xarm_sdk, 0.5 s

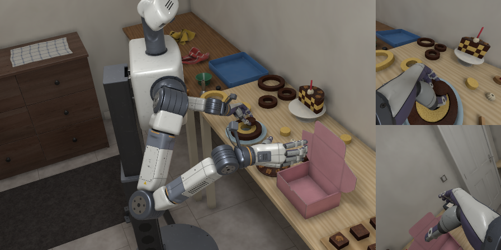R 413 -391 413, 70 66 -28, 71 -67 20, 96, tips 15 -12 123, 21 106 124, 4 106 125, -13 107 122, -28 104 102. L 449 219 72, 64 -29 -71, -42 -91 -1, 26, tips 15 -17 124, 15 -73 125, 7 -43 68, -10 -41 61, -21 -40 55. Base. Camera 37 -1410 1271, 6 81 -59, 99 -13 -9
right.set_servo_cartesian([413.3, -391.1, 413.4, 143.9, -70.0, 81.1])
right.set_gripper_position(850)
right.move_thumb(14.9, -12.0, 123.1)
right.move_index(21.1, 105.6, 124.2)
right.move_middle(3.9, 106.3, 125.3)
right.move_ring(-12.6, 106.7, 121.6)
right.move_little(-28.1, 104.4, 102.2)
left.set_servo_cartesian([449.5, 218.9, 71.9, -178.9, -44.7, -25.6])
left.set_gripper_position(229)
left.move_thumb(14.8, -17.1, 123.8)
left.move_index(14.8, -72.7, 125.0)
left.move_middle(6.6, -43.4, 68.3)
left.move_ring(-9.7, -41.2, 60.9)
left.move_little(-21.0, -40.5, 55.1)
base.move(0.0, 0.0, 0.0)

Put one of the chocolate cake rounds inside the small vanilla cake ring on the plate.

right.set_servo_cartesian([413.4, -391.2, 413.2, 144.0, -70.0, 81.1])
left.set_servo_cartesian([422.9, 213.7, 64.7, -178.9, -44.8, -25.6])
left.set_gripper_position(95)
left.move_thumb(14.9, -21.5, 123.3)
left.move_index(15.2, -68.5, 124.4)
left.move_middle(6.6, -43.4, 68.2)
left.move_ring(-9.8, -40.9, 61.0)
left.move_little(-20.6, -40.4, 55.0)
base.move(-0.1, 0.1, 0.0)
